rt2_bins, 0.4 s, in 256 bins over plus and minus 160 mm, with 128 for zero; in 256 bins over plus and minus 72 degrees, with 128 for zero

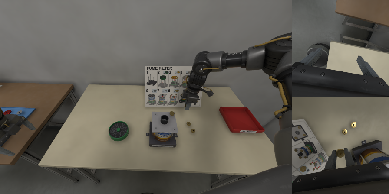R 525 -373 992, -1 1 -100, -91 41 1, 25. L 501 469 1013, 0 0 -100, 96 -28 0, 110. Base. Camera 130 -20 1520, 70 -17 -69, -24 -97 0

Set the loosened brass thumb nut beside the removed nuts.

0 131 122 67 128 128 79 226 128 128 128 128 128 128 0 128 128 128
